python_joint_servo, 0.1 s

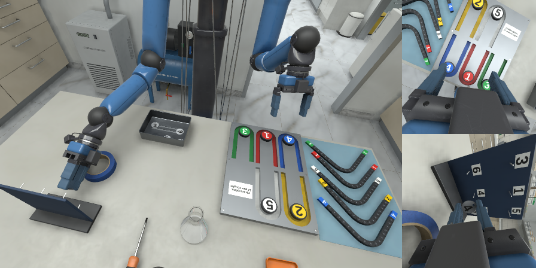R joints 29 10 78 24 -22 -113, 642 -484 68, 88 -30 -38, 34 -17 93, 31. L joints 0 0 136 0 -110 0, 461 216 189, 44 0 -90, 0 -100 0, 94. Torso joints 735. Base. Camera 911 -146 624, -63 9 -77, 7 100 6
right.servo_j([0.501, 0.182, 1.355, 0.421, -0.387, -1.979])
right.gripper.move(0.031)
left.servo_j([0.000, -0.001, 2.375, -0.001, -1.921, 0.001])
left.gripper.move(0.094)
torso.move(0.735)
base.move(0.000, 0.000, 0.000)

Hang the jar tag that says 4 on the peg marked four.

right.servo_j([0.498, 0.195, 1.331, 0.423, -0.378, -1.984])
right.gripper.move(0.029)
left.servo_j([0.000, 0.000, 2.374, 0.000, -1.920, 0.001])
